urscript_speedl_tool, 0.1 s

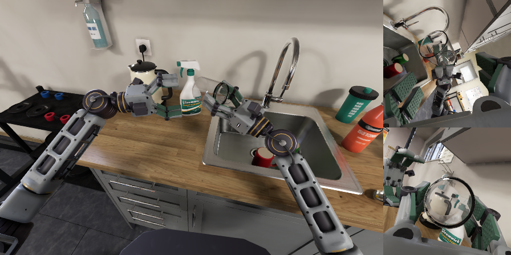R 78 269 465, -72 -28 64, 69 -13 72, 72. L -40 263 442, 99 -6 11, -4 -99 -12, 104. Camera 684, 0 66 75, 100 0 0

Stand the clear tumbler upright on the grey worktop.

speedl(in_tool([0.047, -0.037, 0.038, -0.14, 0.31, -0.08]), a=5) # right
rq_move(114) # right
speedl(in_tool([0.009, -0.001, 0.026, -0.15, 0.15, -0.20]), a=5) # left
rq_move(18) # left
